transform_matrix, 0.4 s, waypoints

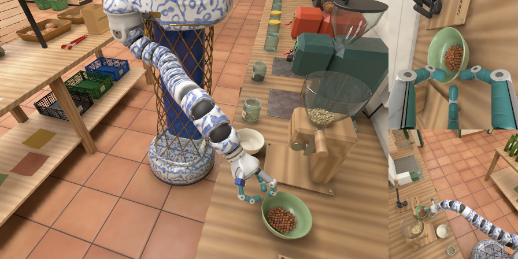R 742 593 70, 30 70 -65, -25 -60 -76, 29, tips 0 -23 133, 19 12 133, -19 12 132. Camera 1120 497 672, -68 -23 -69, -30 95 -2
matrix: 0.922 -0.250 0.295 0.742 -0.387 -0.598 0.702 0.593 0.001 -0.762 -0.648 0.070; gripper: 0.029; thumb: 0.000 -0.023 0.133; index: 0.019 0.012 0.133; middle: -0.019 0.012 0.132

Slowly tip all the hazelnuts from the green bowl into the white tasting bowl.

matrix: 0.922 -0.250 0.296 0.755 -0.387 -0.592 0.707 0.607 -0.002 -0.766 -0.642 0.032; index: 0.019 0.012 0.132
